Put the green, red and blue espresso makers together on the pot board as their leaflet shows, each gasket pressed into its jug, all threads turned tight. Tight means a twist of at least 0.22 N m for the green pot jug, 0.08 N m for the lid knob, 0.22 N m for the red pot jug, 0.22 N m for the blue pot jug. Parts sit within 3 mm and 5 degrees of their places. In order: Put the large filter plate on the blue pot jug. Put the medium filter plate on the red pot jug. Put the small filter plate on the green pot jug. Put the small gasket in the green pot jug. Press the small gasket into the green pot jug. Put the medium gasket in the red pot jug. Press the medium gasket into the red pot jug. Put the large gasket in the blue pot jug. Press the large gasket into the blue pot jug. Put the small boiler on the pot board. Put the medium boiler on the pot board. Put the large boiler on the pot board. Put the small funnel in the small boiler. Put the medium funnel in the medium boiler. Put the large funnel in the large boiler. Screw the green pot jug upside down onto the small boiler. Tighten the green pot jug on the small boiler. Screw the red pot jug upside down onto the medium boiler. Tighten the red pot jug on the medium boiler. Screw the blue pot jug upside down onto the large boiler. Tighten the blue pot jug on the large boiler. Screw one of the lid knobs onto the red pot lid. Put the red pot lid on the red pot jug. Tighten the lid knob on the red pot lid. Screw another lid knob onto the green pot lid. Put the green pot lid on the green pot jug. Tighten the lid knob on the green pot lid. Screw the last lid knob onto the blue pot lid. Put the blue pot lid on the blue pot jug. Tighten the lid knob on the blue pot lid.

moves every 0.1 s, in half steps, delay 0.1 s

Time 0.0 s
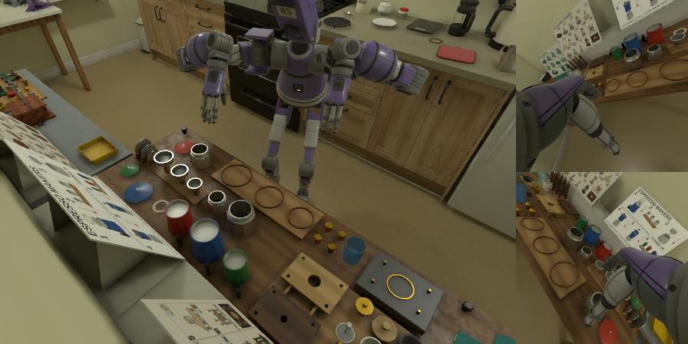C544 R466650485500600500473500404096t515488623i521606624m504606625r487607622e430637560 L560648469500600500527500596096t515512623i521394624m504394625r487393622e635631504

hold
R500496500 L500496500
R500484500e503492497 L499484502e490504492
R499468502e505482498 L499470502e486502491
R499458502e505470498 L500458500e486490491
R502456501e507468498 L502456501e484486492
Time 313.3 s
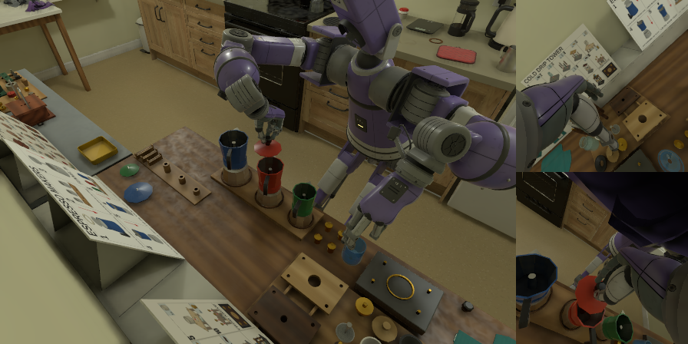C544 R509642436500600500563500578015t515531624i524559625m506562625r490543556e485596488 L557631346500600500581500559093t515507625i524399625m506399625r490460566e648608363

R528504480500454500500e531466456
R514502490500476500500e517484476
Re506492494
R500500500498500499500
hold
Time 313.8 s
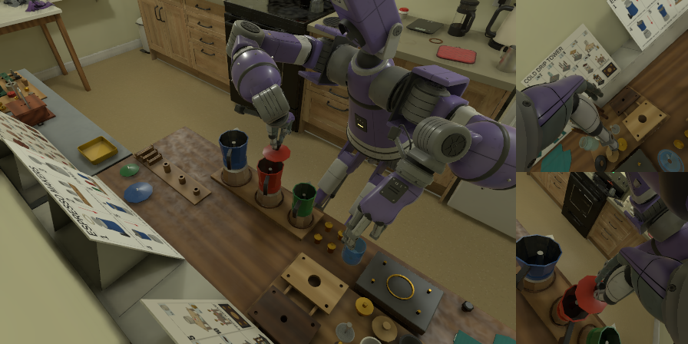C544 R514643433500600501538500593015t515531624i524559625m506562625r490543556e492587477 L557631346500600500581500559093t515507625i524399625m506399625r490460566e648607363

hold
hold
R482510490504500501500
R468520482505500504500
R476532485
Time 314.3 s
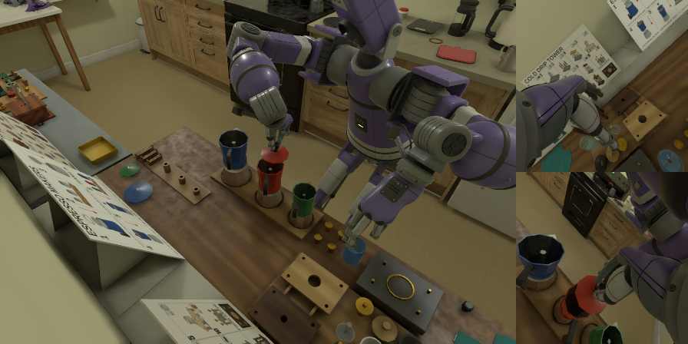C544 R512645431499600502538499593015t515531624i524559625m506562625r490543556e492588476 L557631346500600500581500559093t515507625i524399625m506399625r490460566e648608363

R492538493
R500530500
R499520502
R499514502
R500510500
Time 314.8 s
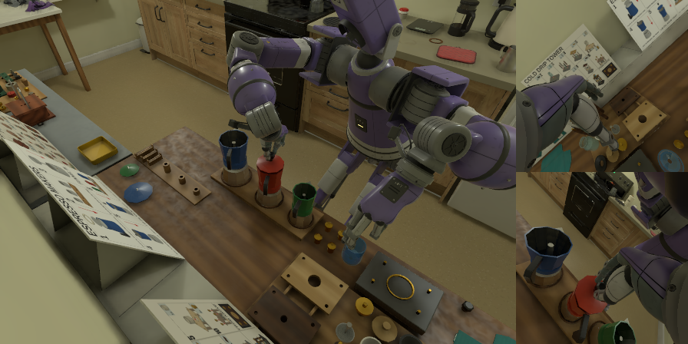C544 R510652430499600502538499593015t515531624i524559625m506562625r490543556e491593474 L557631346500600500581500559093t515507625i524399625m506399625r490460566e648608363

hold
hold
R500500500
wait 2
R500502500500504500500
R500502500500516500500
R500502500500548500500
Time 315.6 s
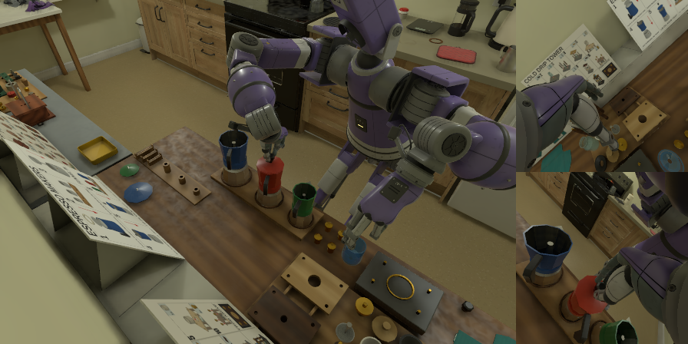C544 R510653430498600502539499592015t515531624i524559625m506562625r490543556e491594474 L557631346500600500581500559093t515507625i524399625m506399625r490460566e648608363

R500504500500578500500
R500504500500590500500
R500502500500594500500
R498504499499596497500
R498504499499596497500
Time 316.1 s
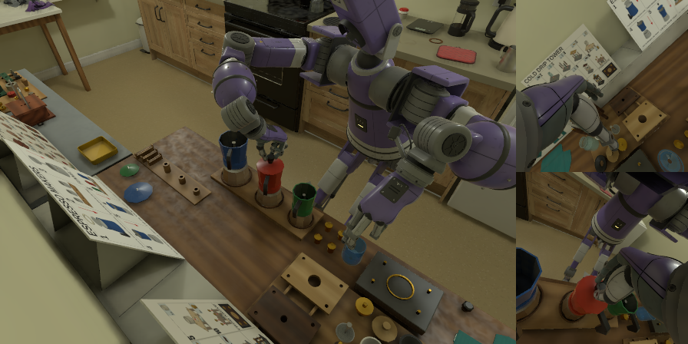C544 R510654430500600503592499539015t515531624i524559625m506563625r490543556e485598485 L557631346500600500581500559093t515507625i524399625m506399625r490460566e648608363

R497502501500594500500
R498502499500594500500
R498504499498594499500
R497504501498594499500
R497502501500596500500
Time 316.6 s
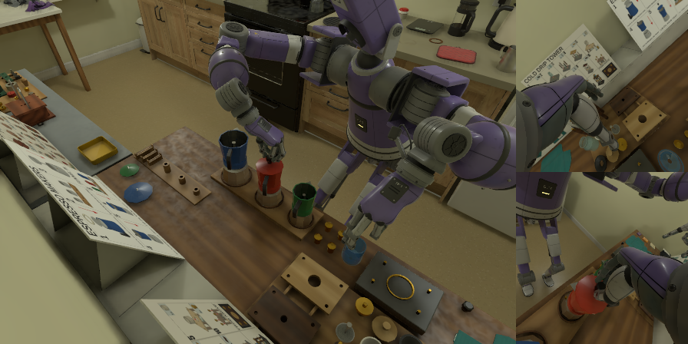C544 R510654430502600502588499452015t515531624i524559625m506563625r490543556e481598508 L557631346500600501581500559093t515507625i524399625m506399625r490460566e648608363

R497502501500588500500
R500502500498554499500
R502502501498518499500
hold
R498502499
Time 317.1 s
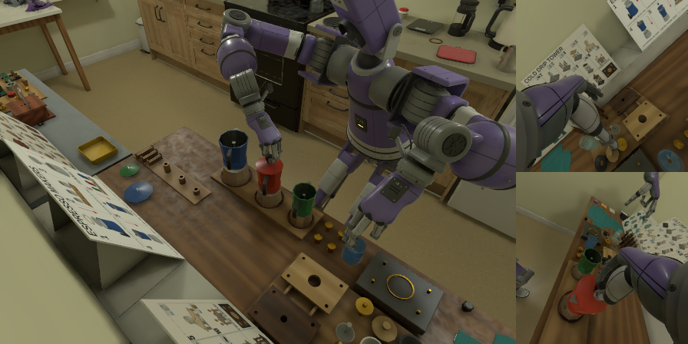C544 R510654430503600500553498415015t515531624i524559625m506563625r490543556e482593521 L557631346500600501581500559093t515507625i524399625m506399625r490460566e648608363

Rt501515496i499494498m500491497e505482493
R500502500500496500500t500505499i499498499m500497499
R500502500500494500500t500499500i500501500m500501500
R498502499500494500500t500499500i500501500m500501500
R498502499500492500500t500498500i500501500m500502500
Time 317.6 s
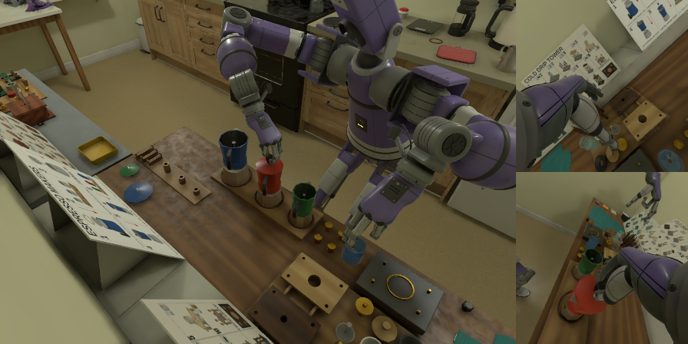C544 R510654430503600500555498417018t515530625i524560626m506564625r490543556e483591520 L557631346500600500581500559093t515507625i524399625m506399625r490460566e648607363

R500502500500492500500t499498500i500502500m500502500
R500502500500484500500t499495500i500507500m500506500r500499501
R498500499499452502500t500495500i500510500m500506500r500499505
R498500499502422501500i499509499m500504500r500497507e490532445
R500500500502406501500i499504500m500501500r500498507
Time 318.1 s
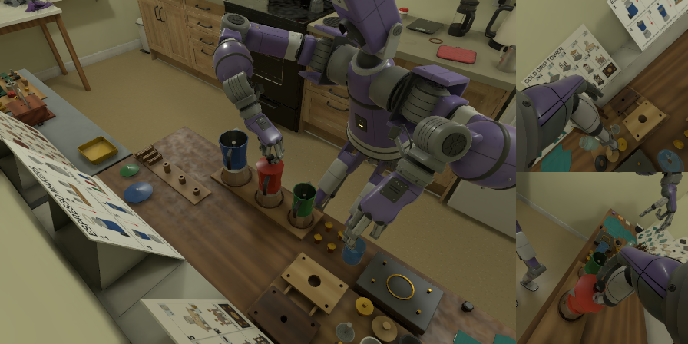C544 R510654430502600501571499429028t515525625i524567626m506569625r490542558e481595517 L557631346500600500581500559093t515507625i524399625m506399625r490460566e648607363

R501498498500402500500i499500500m500499500r500499505e500520415
R501498498500402500500i500498500r500500503
R500498500502404501500e515504410
R502500501502400501500
R501498498502408501500
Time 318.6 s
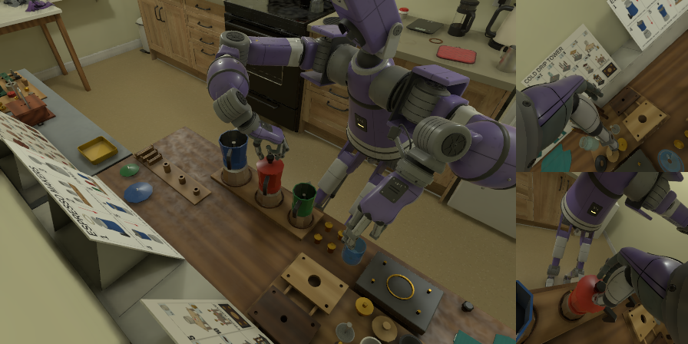C544 R510654430501600502599499511031t515523625i523570625m506570625r490540565e482600495 L557631346500600500581500559093t515507625i524399625m506399625r490460566e648607363

R501500498502444501500e517496453
hold
R499500502501498503500
hold
hold
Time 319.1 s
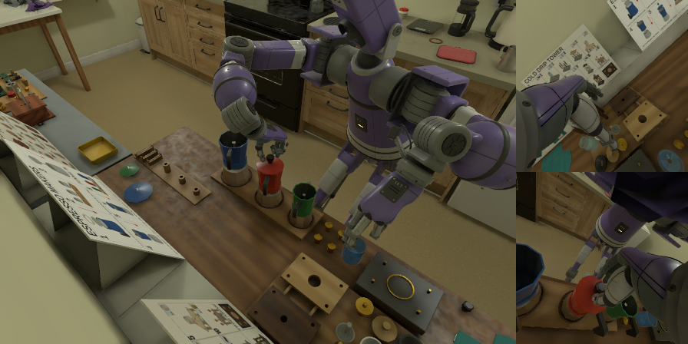C544 R510654430500600503585498553031t515523625i524570625m506570625r490540566e485600484 L557631346500600500581500559093t515507625i524399625m506399625r490460566e648608363

Re496526499
Re494548500
Re496556501
Re499556497
Re502558494
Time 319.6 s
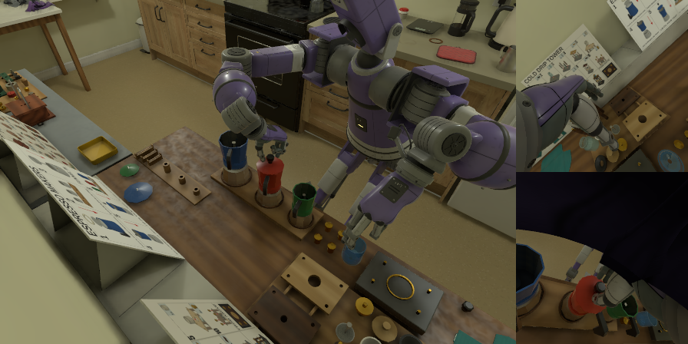C544 R510654430500600503585498553031t515523625i524570625m506570625r490540566e484608484 L557631346500600500581500559093t515507625i524399625m506399625r490460566e648607363

Re505554493
Re506542494
hold
hold
hold
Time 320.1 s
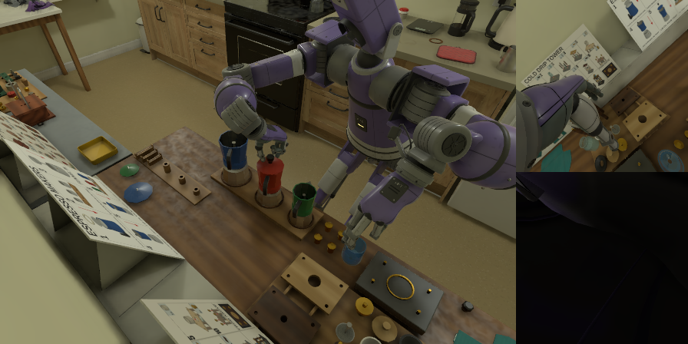C544 R510654430500600503585499553031t515523625i524570625m506570625r490540566e485620482 L557631346500600500581500559093t515507625i524399625m506399625r490460566e648607363

hold
Rt500506500i500496500m500496500
Rm500495500
Rt500506500i500495500m500495500
R500500500500502500500t500505500i500495500m500495500
Rt500505500i500495500m500495500
R500500500500504500500t500501500i500495500m501500500
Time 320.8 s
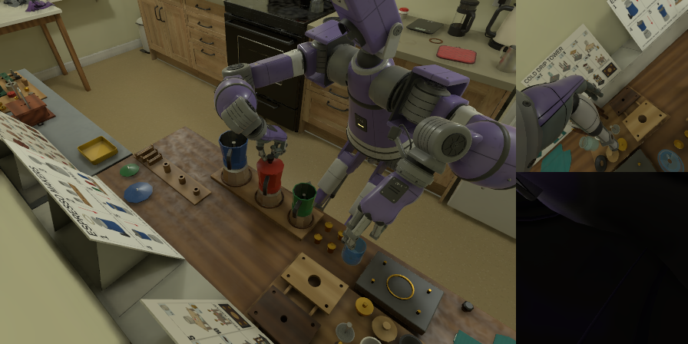C544 R510654430500600503585499552020t515529625i524564625m506565626r490540566e485620482 L557631346500600500581500559093t515507625i524399625m506399625r490460566e648607363

R500502500500522500500i500495500
R497504501500560500500t500506498i500499499m500496498
R497504501500592500500t501514496i499497498m499492497r500500499
R497504501500602500500t503521494i499494498m499488496r500500497
R497502501500604500500t503522493i498491497m499487495
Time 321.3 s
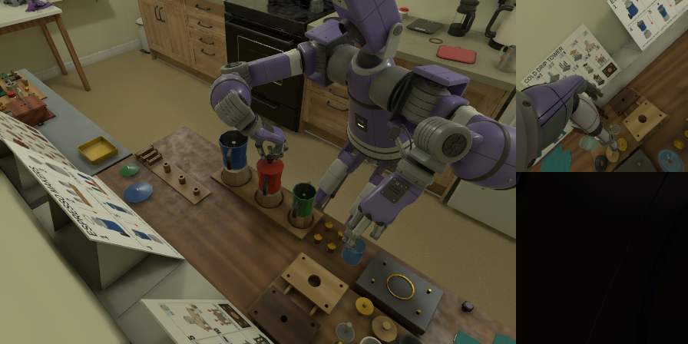C544 R510654430501600503599499513017t515531625i524561625m506565626r490540565e483622492 L557631346500600501581500559093t515507624i524399625m506399625r490460566e648607363

R499502502498606499500t502520493r500500497
R499502502498606499500i498490497r500500497
R497504501500604500500m500487495
R498504499500606500500r500500497
R500504500498602499500
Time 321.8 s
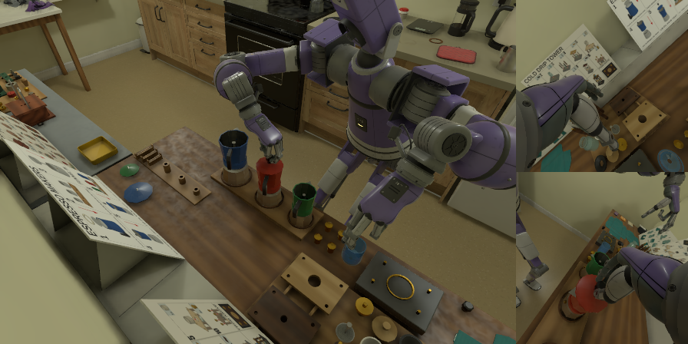C544 R510654430502600502565500424015t516533624i524561625m506564625r490540561e480623516 L557631346500600501581500559093t515507625i524399625m506399625r490460566e648607363

R499504502497606501500r500501497
R499504502499604502500
R500506500500602500500
R498506499500606500500r500501499
R498504499500608500500
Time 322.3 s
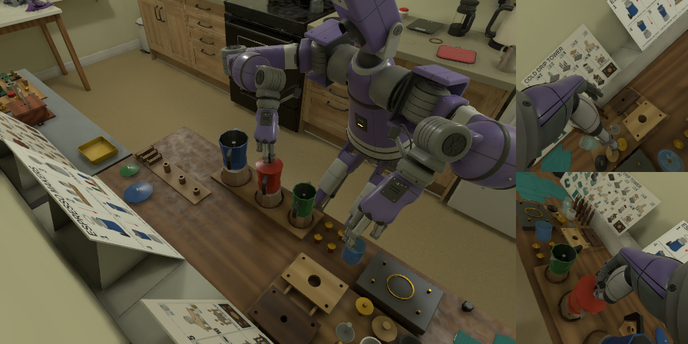C544 R510654430503600498474499403015t516533624i524561625m507564625r490541557e480621520 L557631346500600500581500559093t515507625i524399625m506399625r490460566e648607363

R498504499500606500500
R500504500501606503500t500520493i499491497r500501499
R502504501504604501500
R502506501504604501500
R497504503503606503500
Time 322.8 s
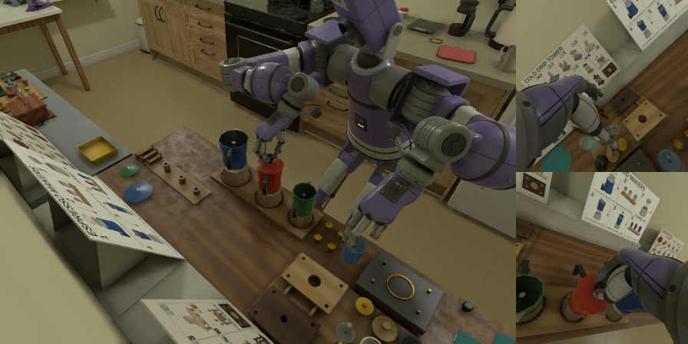C544 R511654430501600496405500469015t516532624i524560625m507564625r490543556e482617492 L557631346500600500581500559093t515507625i524399625m506399625r490460566e648607363

R497502503501606503500
R497502501502604501500
R499502502502590501500
R500502500502548501500
hold
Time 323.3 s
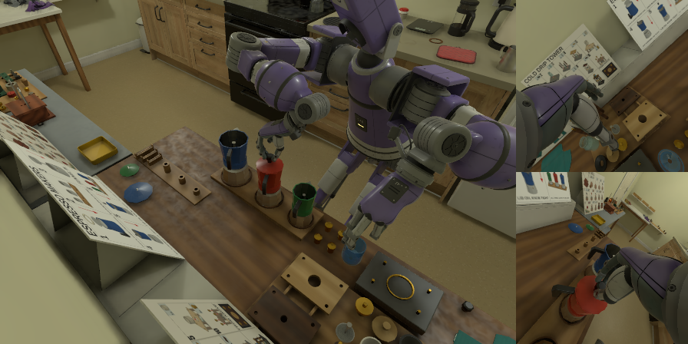C544 R510654430497600498420498560015t516532625i524560625m507564625r490543556e491594475 L557631346500600500581500559093t515507625i524399625m506399625r490460566e648607363

hold
hold
R500502500500496500500t500513496i499495498m499493497e504484501
R500502500500494500500t500502500i500499500m500499500e506480500
R500502500501492498500t500499500i500501500m500501500e506480502
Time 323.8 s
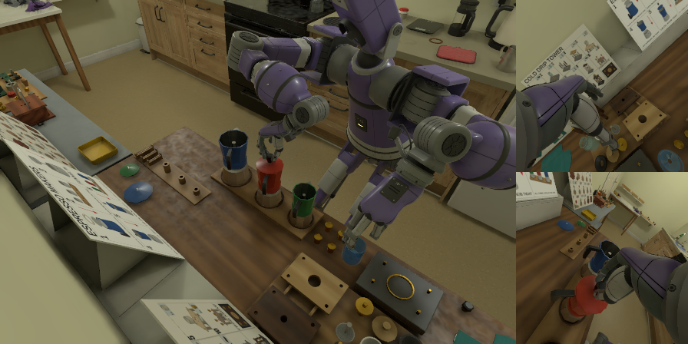C544 R510654430496600499423498564015t516532625i524560625m506564625r490543556e492592474 L557631346500600500581500559093t515507625i524399625m506399625r490460566e648607363

R500502500501492498500t500499500i500502500m500502500e503486503
R499502502500490500500t500499500i500502500m500503500e502484505
R500502500500482500500t500498500i500503500m500503500e506472506
R500498500500448500500t499494499i500507500m500506500r500499503e511442523
R499498502500410500500t499494499i500507500m500503500r500499505e500444549
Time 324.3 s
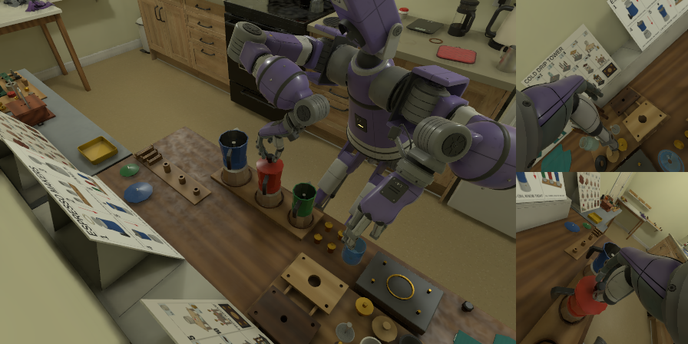C544 R510655430497600499419498558021t516529625i524562625m506566626r490543556e493586475 L557631346500600500581500559093t515507625i524399625m506399625r490460566e648607363

R499496502500394500500t499494499i499505500r500499505
R499498502498388499500t499498500r500499506
R500498500498388499500t500501500r500499505
R500498500498390499500i500501500r500499504
R500498500498390499500
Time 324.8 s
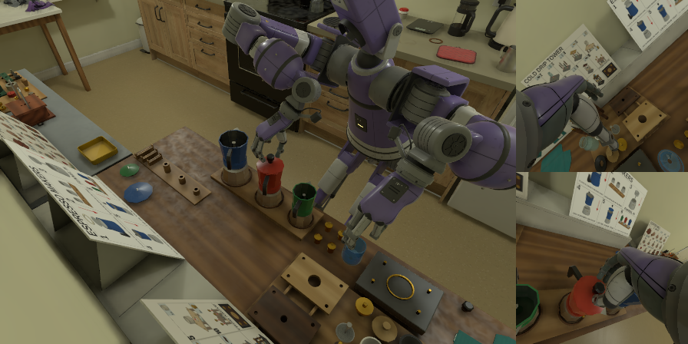C544 R510654430500600497407499464032t515522624i524569625m506570626r490541564e488581495 L557631346500600501581500559093t515507624i524399625m506399625r490460566e648607363

R500498500498392499500e483534619
R498498499498400499500
R498500499498412499500e501514568
R498500499499420497500
R496498499499426497500
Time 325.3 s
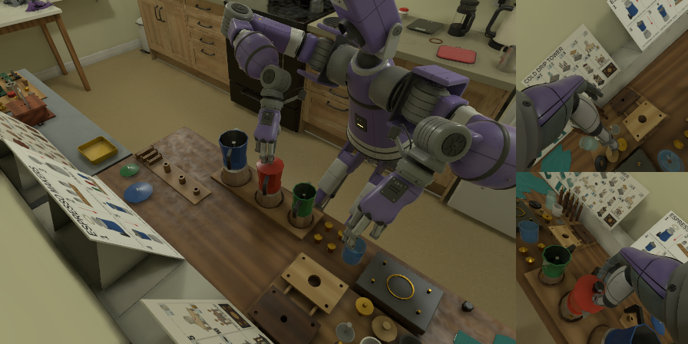C544 R510654430502600498476499403031t515524624i524570625m506570626r490541565e484588521 L557631346500600500581500559093t515507625i524399625m506399625r490460566e648608363

R497498497498430499500e492530510
R499500497498430499500
R498502499501424498500
R498500499501420498500
R500500500500414500500
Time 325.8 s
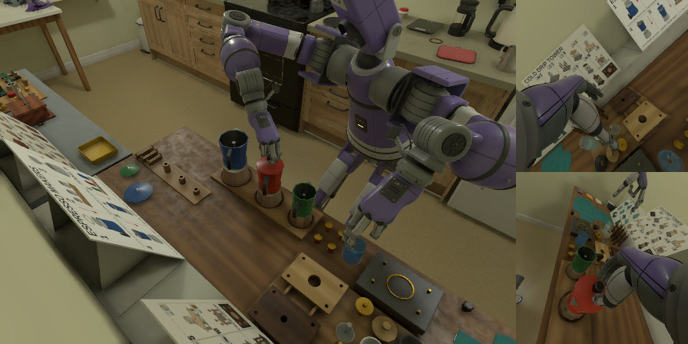C544 R510654430504600500544498410031t515524624i524570625m506570626r490541565e482596522 L557631346500600500581500559093t515507625i524399625m506399625r490460566e648608363

R500500500500402500500e491534431
R501500498500390500500
R501502498500390500500e505516398
R500502500500388500500
R500500500499388502500e521498399
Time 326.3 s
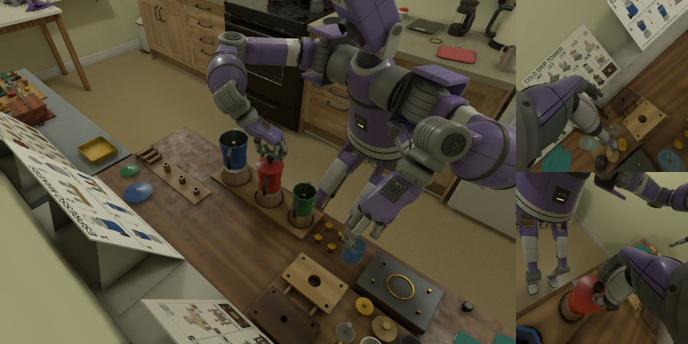C544 R510654430503600502596498472031t515524624i524570625m506570626r490541565e480605502 L557631346500600500581500559093t515507625i524399625m506399625r490460566e648607363

R500502500501388503500
R501500498501390503500e533480412
R501500498501410503500e532462435
R498500499501452504500
hold
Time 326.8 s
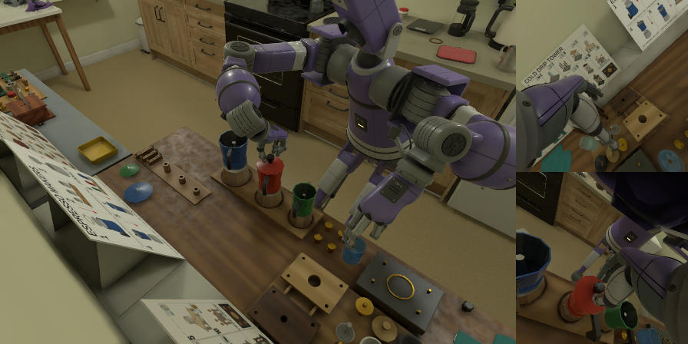C544 R510654430501600503569497573031t515524624i524570625m506570626r490541565e487601479 L557631346500600500581500559093t515507625i524399625m506399625r490460566e648607363

R497500501
hold
Rt500504500i500496500m500494499
hold
Rt500504500i500496500m500495500
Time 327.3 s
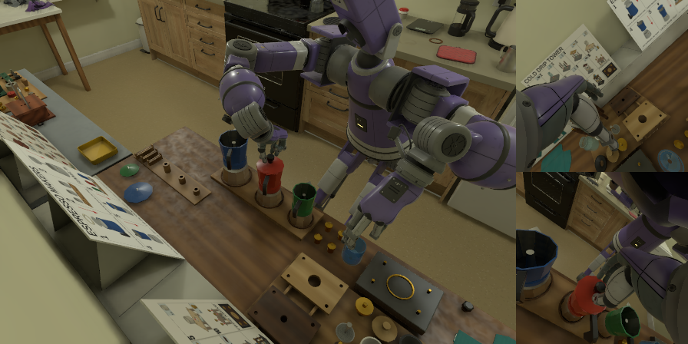C544 R510654430499600503565498576030t515524624i524569625m506569625r490541565e488600478 L557631346500600500581500559093t515507625i524399625m506399625r490460566e648607363

R500500500500502500500t500504500i500496500m500496500
R500500500500504500500i500496500m500496500
R500500500500506500500t500504500i500496500m500499500
R500502500500524500500t500499500i500496500m500501500
R500504500500562500500i500496500
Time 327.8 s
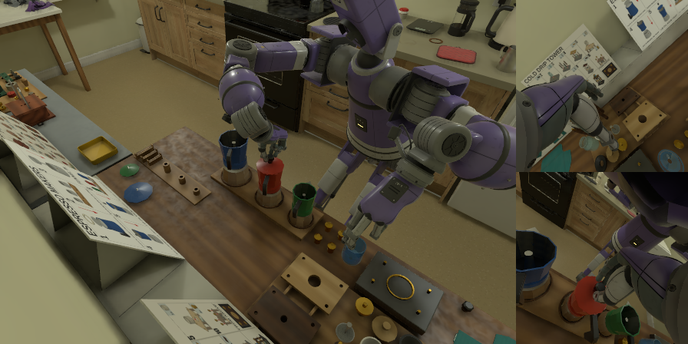C544 R510654430499600503567498574020t515529624i524563625m506564626r490541565e488600478 L557631346500600500581500559093t515507625i524399625m506399625r490460566e648607363

R499504502500592500500i500496500
R497502501498600499500t501509498i499499499m500496498
R498502499498602499500t501516496i499496498m500492497r500500497
R498502499498602499500t502521494i498493497m499489496
R498502499498604499500t501517494r500500497
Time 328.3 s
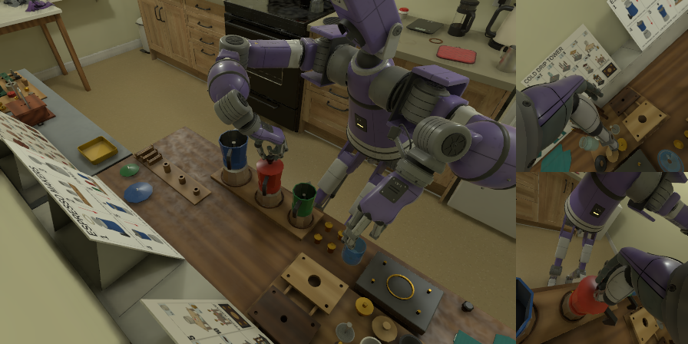C544 R510655430501600503600499505015t516532624i523559624m507565625r490541565e481603496 L557631346500600500581500559093t515507625i524399625m506399625r490460566e648607363

R498502499498604499500m499488496r500500497
R498502499498604499500
R498502499499602502500r500500497
R497504501499604502500r500501497
R497504503497598503500
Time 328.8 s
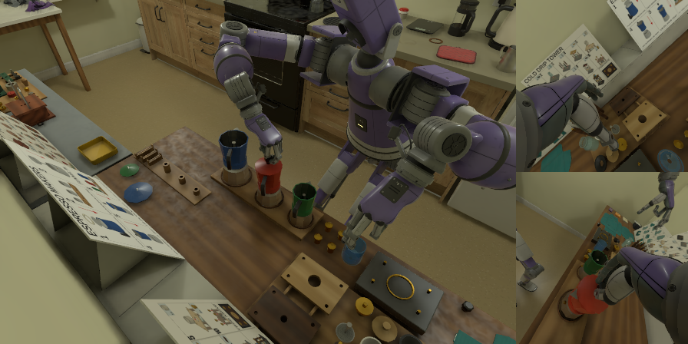C544 R510655430502600501567499426013t516533623i523558624m506564625r490541561e481599519 L557631346500600501581500559093t515507625i524399625m506399625r490460566e648607363

R499506504495590507500
R499506502499598504500t500516495r500501498
R500502500499610496500
R499504497498612495500
R499504497498606499500
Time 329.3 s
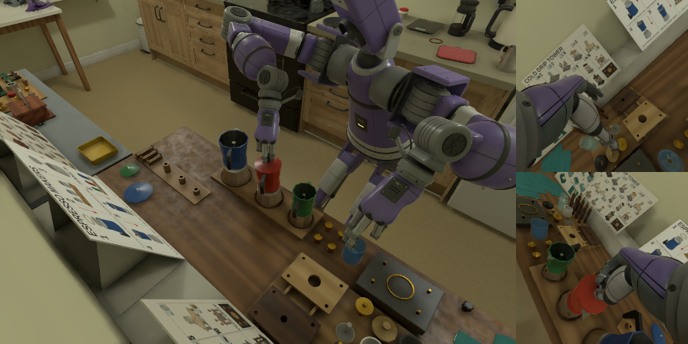C544 R510655430500600499480499402013t516533623i523557624m506564625r490542557e483591520 L557631346500600500581500559093t515507625i524399625m506399625r490460566e648607363

R498504499499604502500
R497504501501604504500
R499504502501604503500
R499504502501604503500t499516494i500495498r500501499
R499504502501604503500
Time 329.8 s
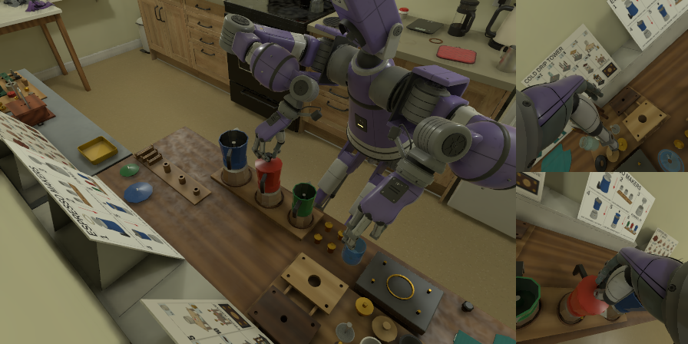C544 R510655430499600497404498473013t516533623i523557624m506564625r490542556e485589492 L557631346500600500581500559093t515507625i524399625m506399625r490460566e648607363

R500504500502602501500
R502504501502604501500
R501502503504584501500
R501502503502542501500t498515495i499497499m500488495
hold
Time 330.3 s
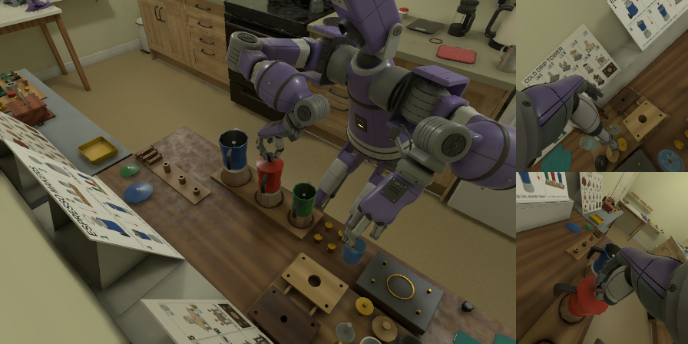C544 R510655430497600500421498561012t516533623i524556624m506564625r490543555e491594474 L557631346500600500581500559093t515507625i524399625m506399625r490460566e648607363

hold
R500502500502500501500
hold
hold
R499502502500496500500t499513496i499498499m500490496e503482503
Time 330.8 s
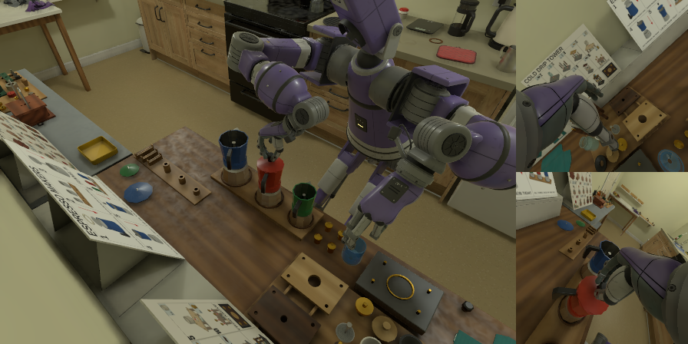C544 R510655430496600500424497565012t515533623i523556624m506564625r490543555e492594473 L557631346500600500581500559093t515507625i524399625m506399625r490460566e648607363

R499502502500494500500t499505499i500499500m500496499e506478502
R501502503502492501500t500499500i500501500m500501500e506480500
R502502501502492501500t500499500i500501500e506480500
R500502500500492500500t500498500i500502500m500502500e506484500
R500502500500484500500t499498500i500503500m500502500e507476505
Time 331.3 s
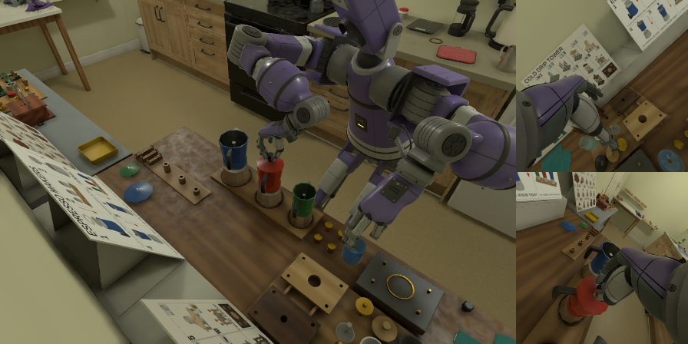C544 R510655430496600500421497561015t516531624i524557624m506565626r490543555e493589474 L557631346500600500581500559093t515507625i524399625m506399625r490460566e648607363

R499500502500448500500t499495500i500508501m500505500r500499501e511444523
R499496502501410498500t499494500i500511501m500504500r500498505e500444549
R499496502501394498500t499493500i500508501r500497507
R498496499500390500500r500498508
R498496499500388500500t500499501i500502501
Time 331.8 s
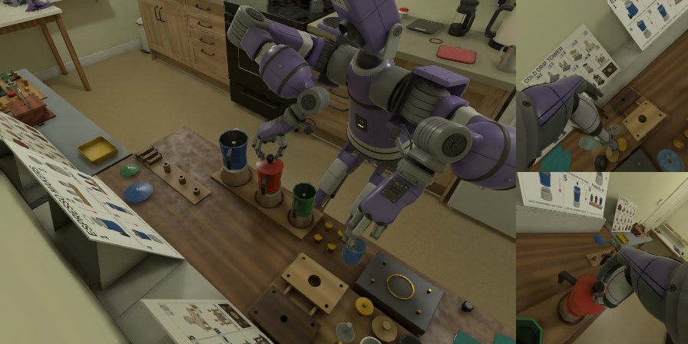C544 R510655430498600499400498506030t515524624i524568625m506570626r490541560e492579483 L557631346500600501581500559093t515507624i524399625m506399625r490460566e648608363

R500496500498390499500r500500503
R502498501499390497500r500500502e470530627
R500498500501392498500t500501500
R498498499498400499500e491528603
R497500501499412497500
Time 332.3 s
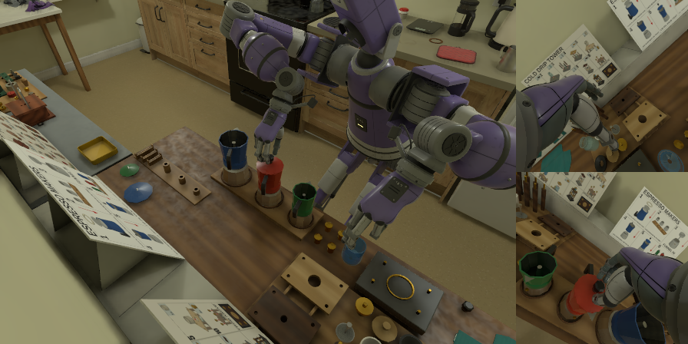C544 R510654430500600499445499416032t515523625i524570626m506570626r490540566e484585513 L557631346500600500581500559093t515507625i524399625m506399625r490460566e648607363

R498500499499420497500
R497498497499428497500
R496498499499430497500
R496498499498430499500e485560501
R498500499498422499500e478594486 Le502500501
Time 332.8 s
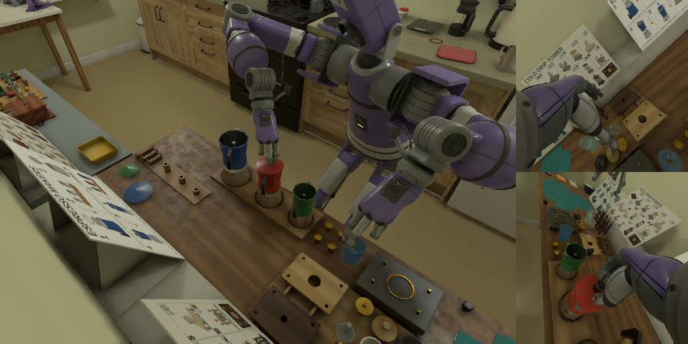C544 R510654430502600499517499402032t515524625i524570626m506570626r490540566e484590524 L557631346500600500581500559093t515507625i524399625m506399625r490460566e648607363

R498502499501414498500
R498502499501406498500
R501502498500396500500
R501502498500392500500
R500500500502388501500e507516392
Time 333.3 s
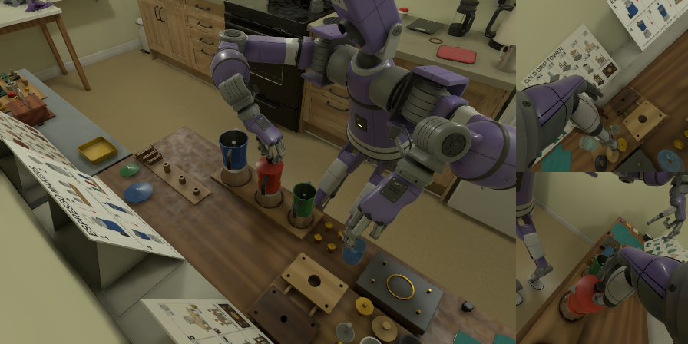C544 R510654430503600501579498439032t515524625i524570626m506570626r490540566e479607513 L557631346500600500581500559093t515507625i524399625m506399625r490460566e648607363

R500500500502386501500e515498391
R501500498502388501500e524488398
R500500500501390503500e529482406
R500500500501392503500e534460417
R498500499501418503500e529452442
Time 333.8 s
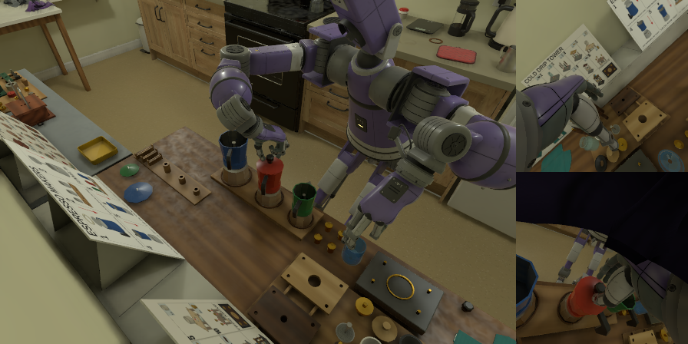C544 R510654430502600503588497548032t515524625i524570626m506570626r490540566e484607485 L557631346500600500581500559093t515507625i524399625m506399625r490460566e648607363

R498500499502462505500
hold
hold
Rt500501500i500498500m500499500
Rt500505500i500494500m500494500
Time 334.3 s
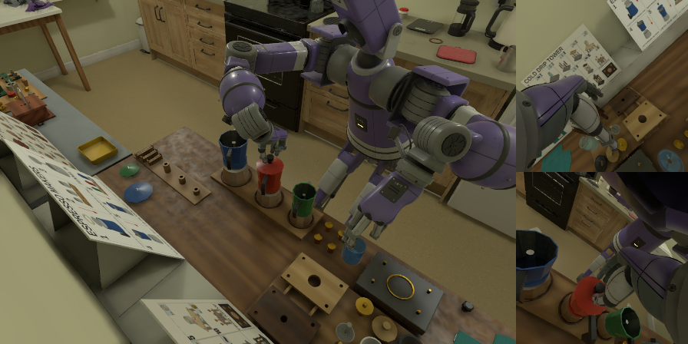C544 R510654430500600504564497577032t515524625i524570626m506570626r490540566e488601478 L557631346500600500581500559093t515507625i524399625m506399625r490460566e648607363

R500500500500502500500i500494500
Rt500505500i500494500m500494500
R500500500500502500500t500505500i500494500m500494500
R500500500500504500500t500505500i500494500m500494500
R500500500500506500500t500500499i500493500m500499500
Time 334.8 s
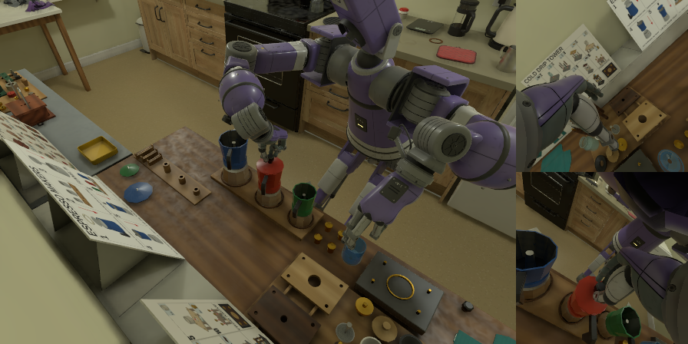C544 R510654430499600504565497576019t515529625i524562626m506564626r490540566e488601478 L557631346500600500581500559093t515507625i524399625m506399625r490460566e648607363

R500502500500532500500t500504499i500498499m500497499
R500504500498570499500t501512497i499495498m500494497r500500499
R498504499498594499500t502520494i499494497m500491496r500500497
R498504499500602500500t503523493i498491497m499489495
R498504499500604500500r500500497
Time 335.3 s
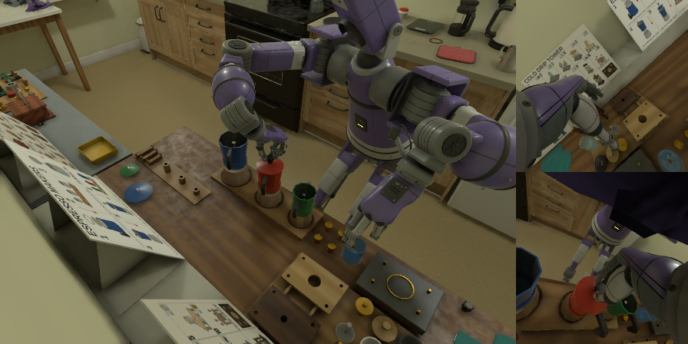C544 R510654430501600503588498548016t514529625i524559626m506562626r490540565e484603487 L557631346500600501581500559093t515507625i524399625m506399625r490460566e648607363

R498504499498604499500m499488495r500500497
R498502499498602499500t503520493i498490496
R498504499498604499500r500500497
R496504499498604499500
R496504501498604499500r500501497
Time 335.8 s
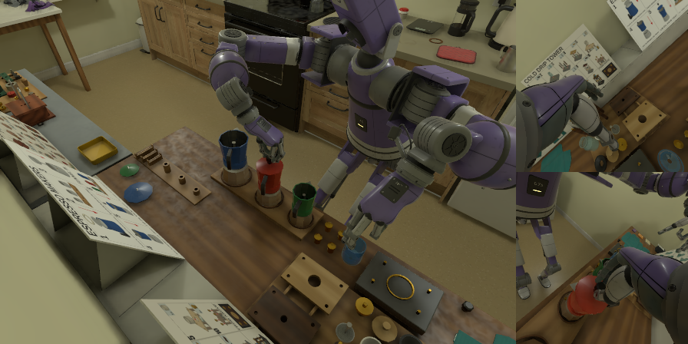C544 R510654430503600502589498454015t515531624i524559625m506562626r490540561e480604512 L557631346500600501581500559093t515507625i524399625m506399625r490460566e648607363

R497504501500602500500
R497504501499598504500
R497506503497594508500r500501498
R499506502497602501500
R500504500498610495500
